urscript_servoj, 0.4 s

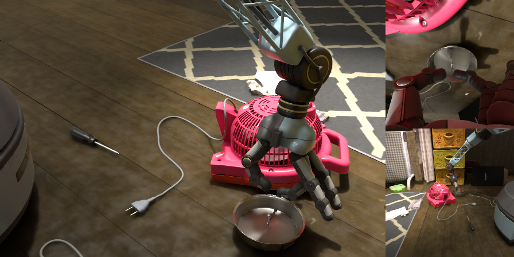R joints 17 97 28 48 -54 55 63, 823 -119 86, -16 -20 -97, 75 -67 1, 14, tips 0 -19 157, 30 124 157, 0 18 160, -30 125 156. Torso joints 134. Camera 544 -824 707, 12 84 -53, 99 -14 1
servoj([0.2881, 1.7010, 0.4908, 0.8325, -0.9406, 0.9657, 1.1005])
rq_move(232)
set_thumb([0.000, -0.019, 0.157])
set_index([0.030, 0.124, 0.157])
set_middle([0.000, 0.018, 0.160])
set_ring([-0.030, 0.125, 0.156])
set_torso([0.134])

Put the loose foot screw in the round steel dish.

servoj([0.3544, 1.5278, 0.4849, 1.0711, -0.9519, 0.9459, 1.1599])
set_thumb([0.000, -0.020, 0.158])
set_middle([0.000, 0.019, 0.160])
set_ring([-0.030, 0.125, 0.157])
